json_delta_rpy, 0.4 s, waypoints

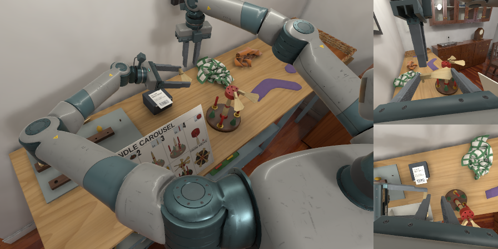R 722 106 321, 0 0 -100, 18 -98 0, 34. L 676 143 287, 17 -95 -25, -98 -19 5, 99. Base. Camera -1 299 885, 57 -17 -80, -18 -98 9

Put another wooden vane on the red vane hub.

{"right": {"position": {"x": -0.3, "y": -0.1, "z": 0.3}, "rotation": {"roll": 0.0, "pitch": 0.0, "yaw": -0.1}}, "left": {"position": {"x": 9.2, "y": -37.7, "z": 0.7}, "rotation": {"roll": -1.6, "pitch": -3.5, "yaw": -0.9}, "grip": 0.74}}
